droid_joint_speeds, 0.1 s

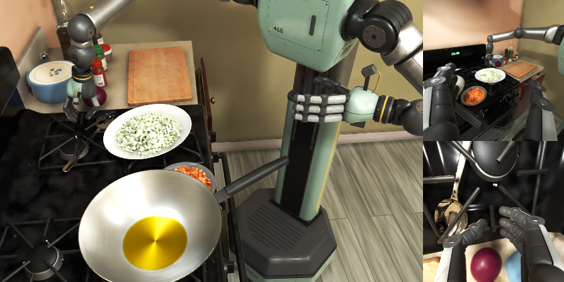R joints 96 49 -108 68 -72 -3 148, 651 -470 50, 18 -15 -97, 76 -61 23, 21, tips 0 -20 145, 23 19 147, 0 19 147, -23 19 147. L joints -10 54 39 129 -60 45 153, 402 225 334, 24 -97 -7, -97 -24 -10, 126, tips 0 76 145, 23 -74 147, 0 -74 147, -23 -74 147. Torso joints 871. Camera 1086 569 840, -54 -52 -66, -69 72 -1

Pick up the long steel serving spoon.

[-0.08, -0.04, 0.01, -0.10, 0.05, 0.03, -0.01, 0.83, 0.000, 0.000, 0.000, 0.000, 0.000, 0.000, 0.000, 0.000, 0.000, 0.000, 0.000, 0.000, 0.00, 0.00, 0.00, 0.00, 0.00, 0.00, 0.00, 0.00, 0.000, 0.000, 0.000, 0.000, 0.000, 0.000, 0.000, 0.000, 0.000, 0.000, 0.000, 0.000, 0.000]
